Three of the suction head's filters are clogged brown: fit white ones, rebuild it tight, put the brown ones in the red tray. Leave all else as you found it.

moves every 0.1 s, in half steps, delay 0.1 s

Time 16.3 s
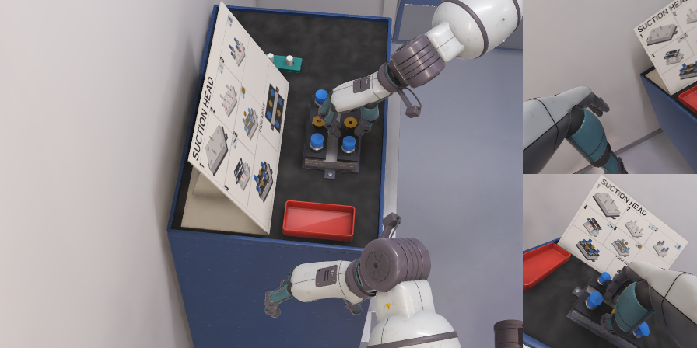C557 R540867515498600501401498511030t524532654i534582654m509583654e663808578 L518841395500600500600500493119t522514652i530370654m506370654e573826289

R506504574m500499500
R500504534t496508499i500501500
hold
Rt500501500
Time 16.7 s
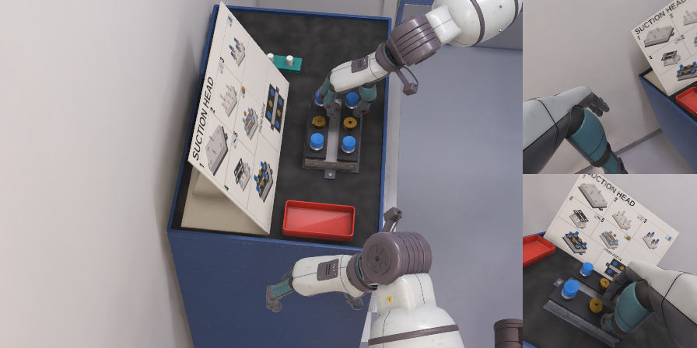C557 R541868525497600499401498511028t521534653i534583655m509582654e668817582 L518841397500600500600500492119t522514652i530370654m506370654e573826290

Rt500499500
hold
R517502501
R541502496
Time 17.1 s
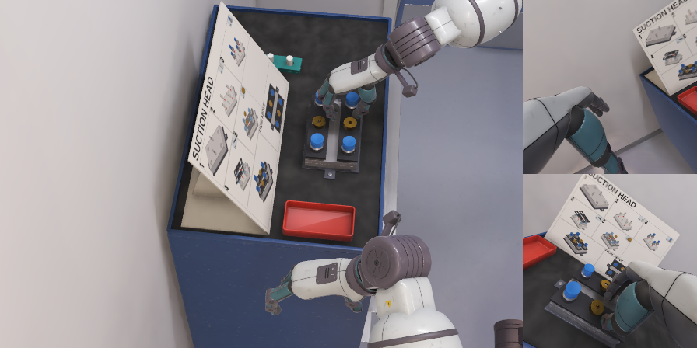C557 R542868524497600500401498511029t521533653i534583655m509582654e668818583 L518841396500600500600500492119t522514652i530370654m506370654e573826289

R543500468
R520498427
R486498419i500495499
R457500448i500488498
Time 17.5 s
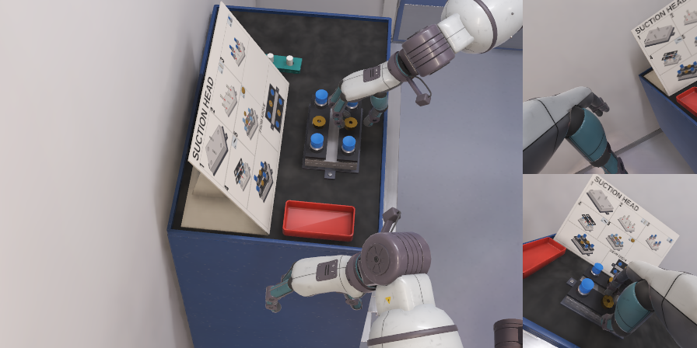C557 R545867515497600500401497512034t521533653i534586655m509589656e667811580 L518841397500600500600500492119t522514652i530370654m506370654e573826290

R458502506
R482502572i500499500
R517504585e544598541
R547504551t495507499i500501501e545606539
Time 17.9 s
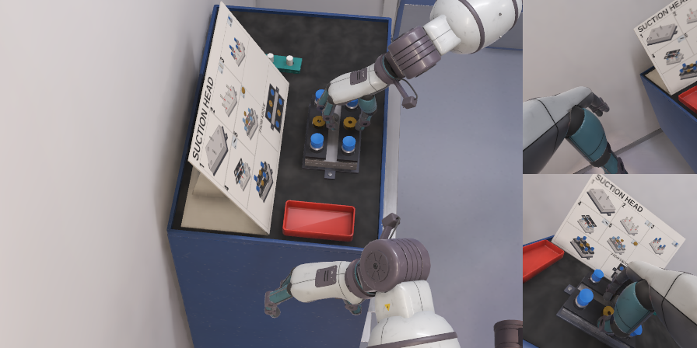C557 R542867522498600500401498512032t522529654i534582654m509583654e667816582 L518841396500600500600500492119t522514652i530370654m506370654e573826289

R543502485i500501500
R517496424t500502500
R483496411
R458500446t501500500i499489498
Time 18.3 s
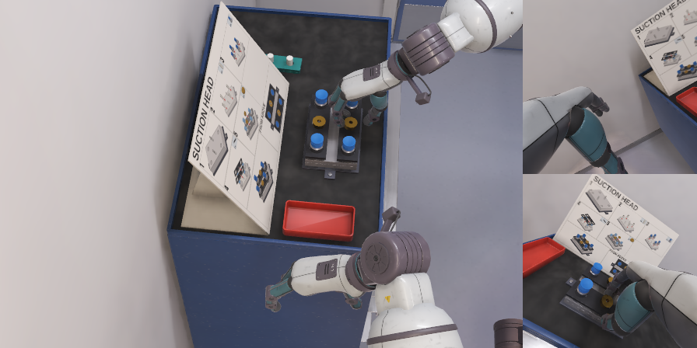C557 R545867514497600500401497512033t521534654i534585655m509589656e667812580 L518841396500600500600500492119t522514652i530370654m506370654e573826290

R461504510
R483502574i500499500
R517502585
R544502549t494506498
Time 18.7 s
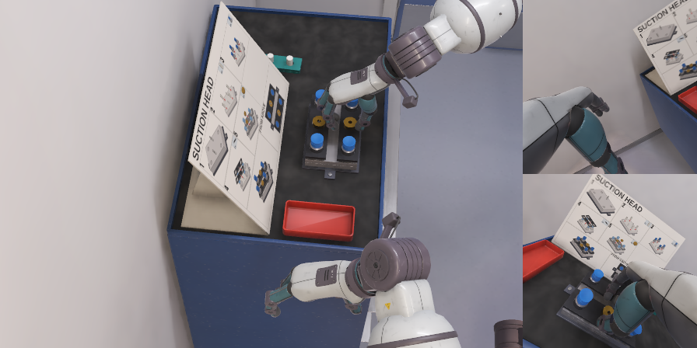C557 R542867522498600500401498512032t523530654i534582654m509583654e668816582 L518841396500600500600500492119t522514652i530370654m506370654e573826289

R543502483t498504499
R517498424
R484498413
R458502446i499488498
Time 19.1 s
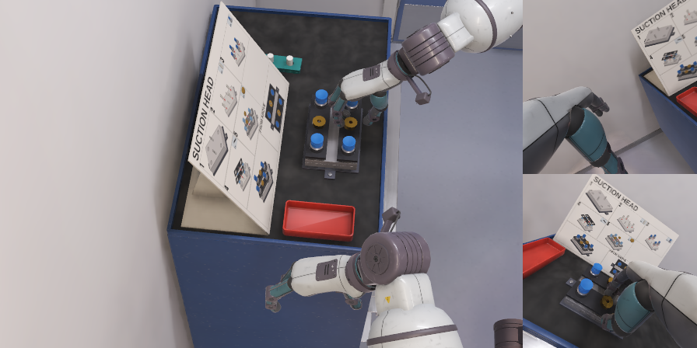C557 R545867515497600500401497512033t521534653i534585655m509589656e667812580 L518841396500600500600500492119t522514652i530370654m506370654e573826290

R461504510i500497499
R483502574
R517502585i500501500
R544502549i500501501
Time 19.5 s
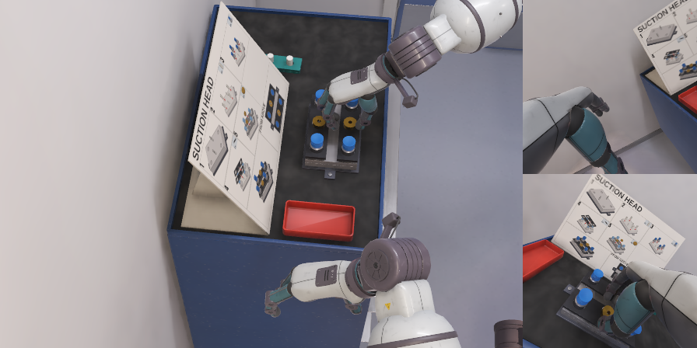C557 R542867523498600500401498512031t522530654i534582654m509583654e668816582 L518841396500600500600500492119t522514652i530370654m506370654e573826289

R543502483
R516498422
R483498411
R458502446i500489498
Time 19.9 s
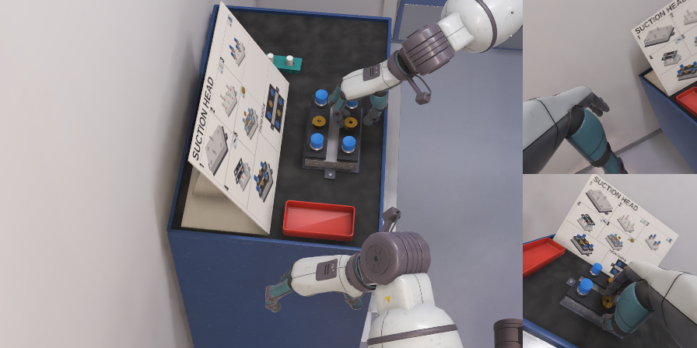C557 R545867514497600500401497512033t521533653i534585655m509589656e667811580 L518841396500600500600500492119t522514652i530370654m506370654e573826290

R467504495
R499502538i500499500
R522502544i500501500
R518500524
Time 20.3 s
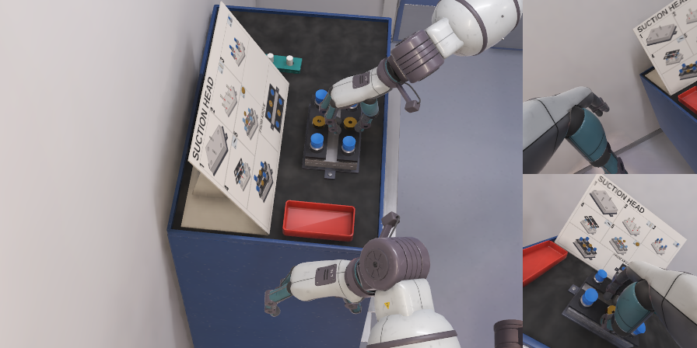C557 R543867518498600500401498512029t521533653i534582655m509583654e667813581 L518841396500600500600500492119t522514652i530370654m506370654e573826289

hold
hold
hold
hold
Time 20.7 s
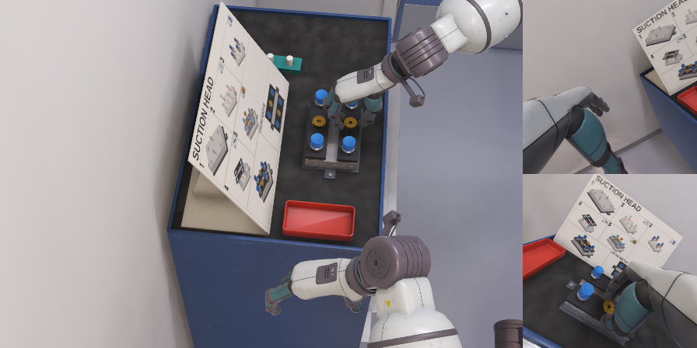C557 R544867518497600500401497511029t521533653i534583654m509583654e667814581 L518841395500600500600500493119t522514652i530370654m506370654e573826289

Rt500501500i500499500m500499500
Rt500504500i500495500m500495500
R499502498
Rt500504500i499500500m500495500
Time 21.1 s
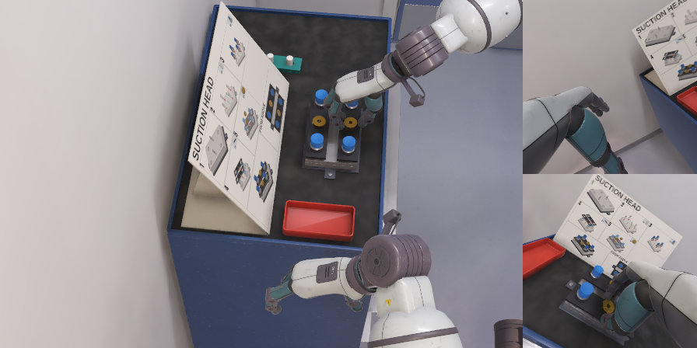C557 R544867518497600500401497511023t521536653i534581655m509579654e667814581 L518841396500600500600500492119t522514652i530370654m506370654e573826289

Rt501502500i499498500m500499500
Rt502508498i499495499m500498499
Rt502511497i499493498m500496498
hold
Rt501511497i499492498m500495498
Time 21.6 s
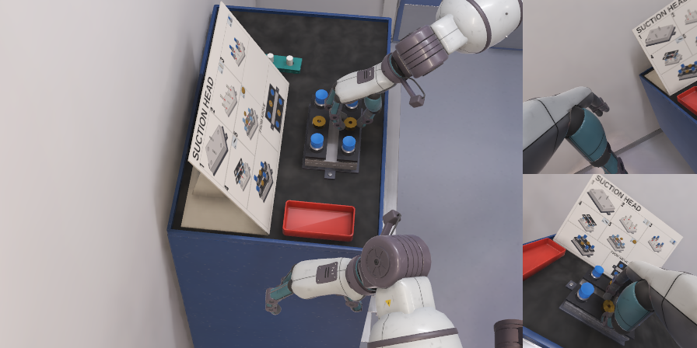C557 R544868518497600500401497511021t521538653i534580655m509578654e667814581 L518841396500600500600500492119t522514652i530370654m506370654e573826289

R500500500500490500500
R500500500500482500500
R500500500500476500500
R500500500500476500500
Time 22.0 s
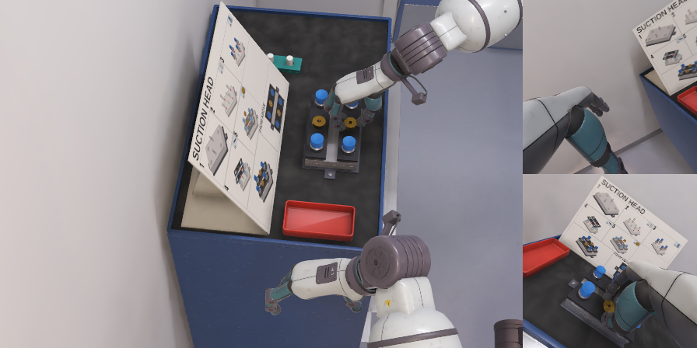C557 R544868518497600500400497501020t521538653i534580655m509578654e668817582 L518841396500600500600500492119t522514652i530370654m506370654e573826289

R500496500500476500500
R500492500500478500500
R500492500500486500500
hold
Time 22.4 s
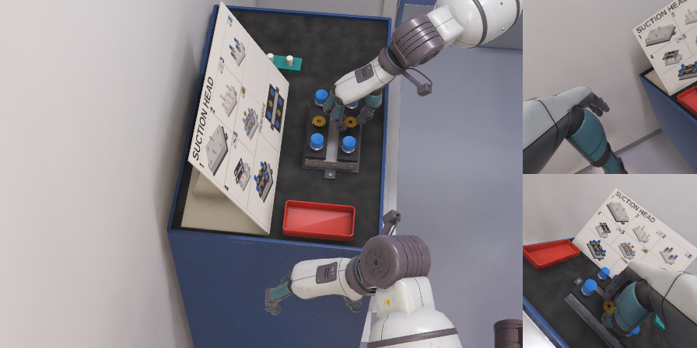C557 R544866518497600500401497486021t521538653i534580655m509578654e668822584 L518841396500600500600500492119t522514652i530370654m506370654e573826289

hold
hold
hold
hold
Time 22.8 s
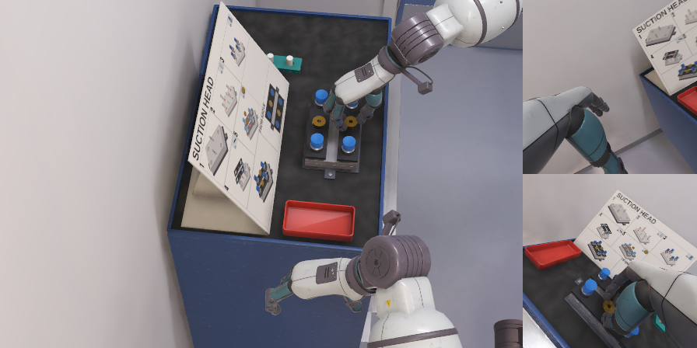C557 R544866518497600500401497486020t521538653i534580655m509578654e668822584 L518841396500600500600500492119t522514652i530370654m506370654e573826289

R499500498
hold
R499500498
hold
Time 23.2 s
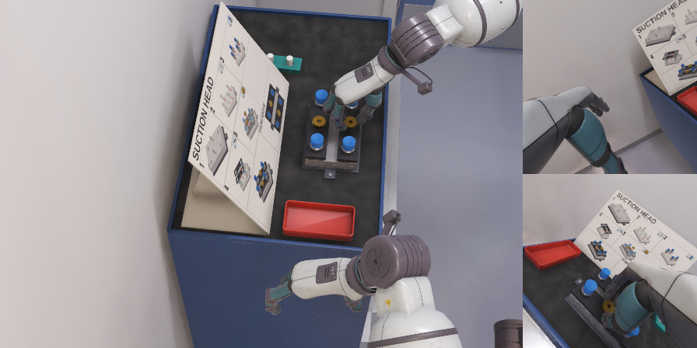C557 R544866518497600500401497486021t521538653i534580655m509577654e668821584 L518841396500600500600500492119t522514652i530370654m506370654e573826289

hold
R500484500
R501466502
R501456516500502500500t503512497
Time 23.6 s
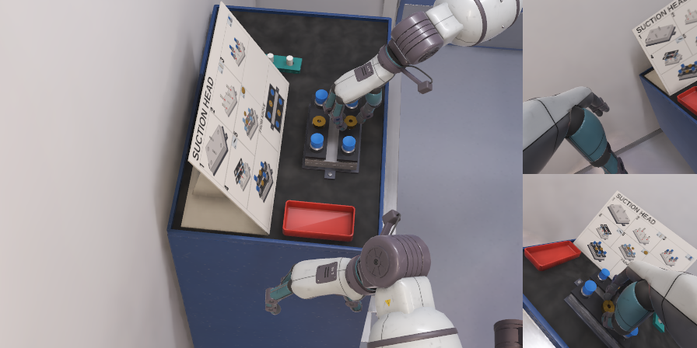C557 R544863518497600500401497486021t521538653i534580655m509577654e668820583 L518841396500600500600500492119t522514652i530370654m506370654e573826289

R500460535500504500500t503511498
R498472568500508500500t503512497i499492498
R497486593500510500500t502514496i499491497m499494498
R497498607500512500500t502516495i499490497
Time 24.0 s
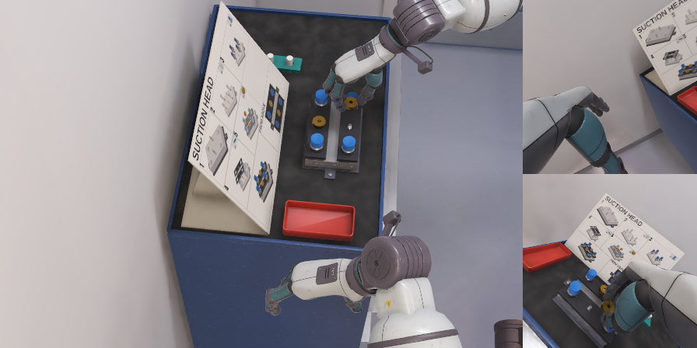C557 R543857530497600500400497491020t522538653i534580655m509577654e671826585 L518841396500600500600500492119t522514652i530370654m506370654e573826289

R498510609499514498500
R497528606501514498500
R497546601502512499500t502515496
R497556599502512499500
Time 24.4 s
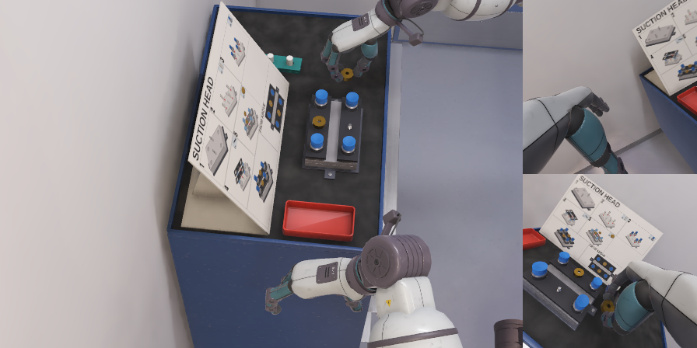C557 R543862552497600499400497500019t521538653i535580655m508576654e672848589 L518841396500600500600500492119t522514652i530370654m506370654e573826289

R497558599502514499500e482634501
R498554597504514499500
R499552586504512499500
R500544561504510499500
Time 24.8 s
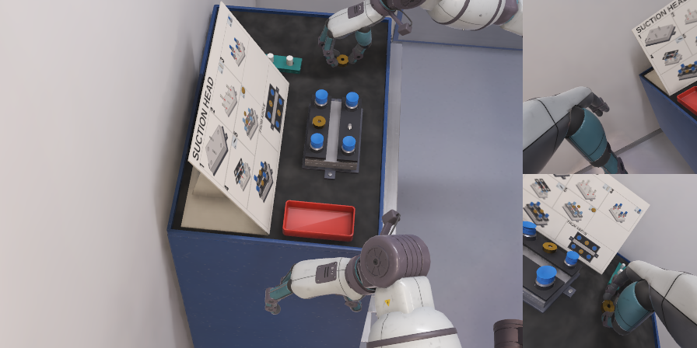C557 R542873572497600499400497509019t521538653i535580655m508576654e669873588 L518841396500600500600500492119t522514652i530370654m506370654e573827289

R500540535
R500524515502504499500
R500508506502502499500
hold
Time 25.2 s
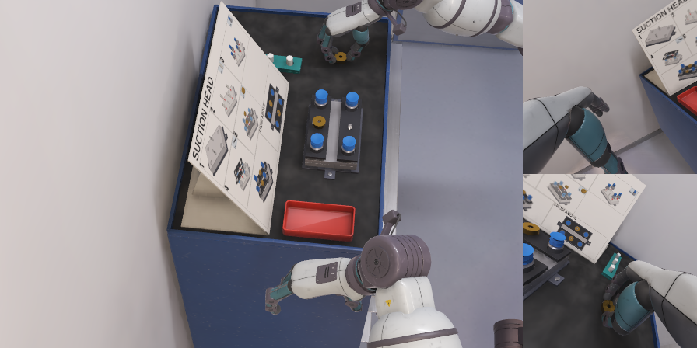C557 R542878577497600500401497512019t521538653i535580655m508576654e669879587 L518841396500600500600500492119t522514652i530370654m506370654e573827290

hold
hold
R501504502
R501508502
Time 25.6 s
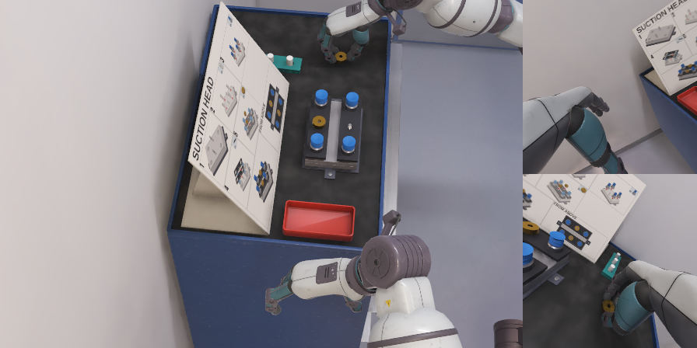C557 R542879577497600501401497512019t521538653i535580655m508576654e669879587 L518841396500600500600500492119t522514652i530370654m506370654e573827290

R501510502
R501510502
R500510500
R500512500
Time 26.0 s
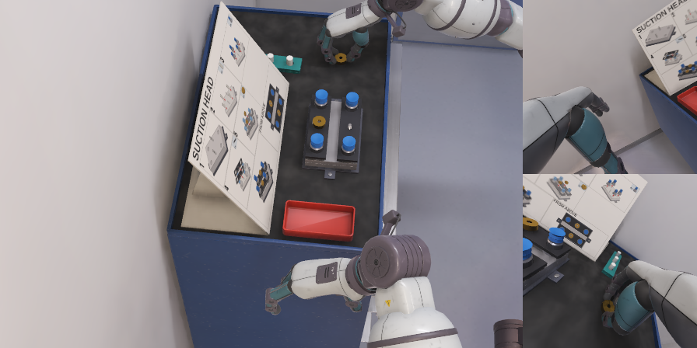C557 R542880578497600501401497512019t521538653i535580655m508576654e669881587 L518841396500600500600500492119t522514652i530370654m506370654e573827290

R500498500
R500498500
hold
hold
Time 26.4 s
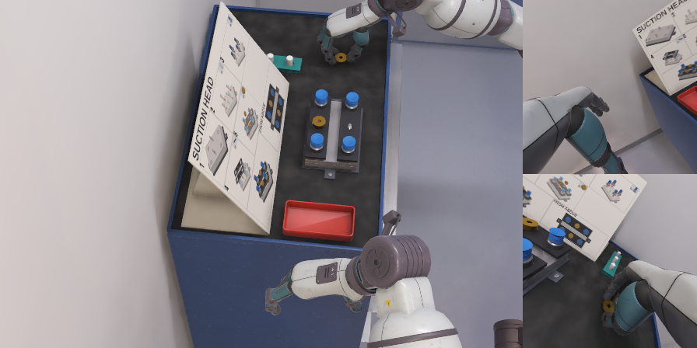C557 R542880578497600500401497512019t521538653i535580655m508576654e669881587 L518841396500600500600500492119t522514652i530370654m506370654e573827290

hold
hold
Rt501508498i499494499m500497499
Rt500501500i500499500m500499500
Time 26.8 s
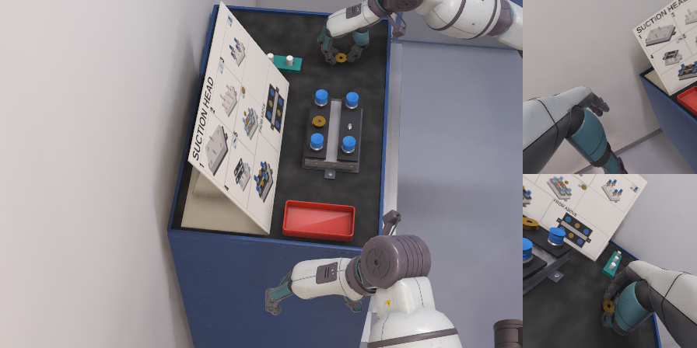C557 R542880578497600501401497512020t521538653i535580655m508576654e669880587 L518841396500600500600500492119t522514652i530370654m506370654e573827290

Rt500499500i500501500m500501500
hold
Rt500500499i500501500m500501500
Rt500499500i500501500m500501500
Rt500496500i500505500m500505500
Rt500496500m500505500
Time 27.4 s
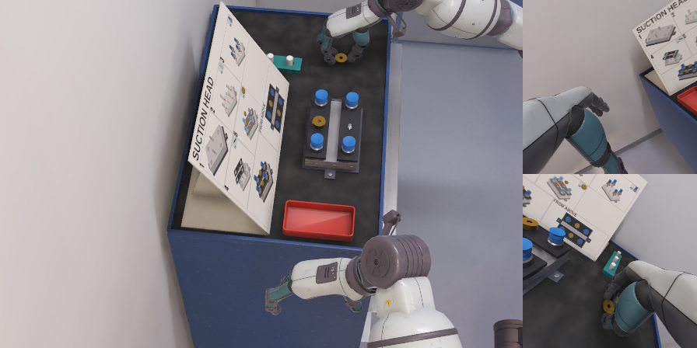C557 R542880578497600501401497512026t521535653i535583655m508579654e669880587 L518841396500600500600500492119t522514652i530370654m506370654e573827290

Ri500503500m500505500
Ri499500500
R499488498
R500466494i499499500
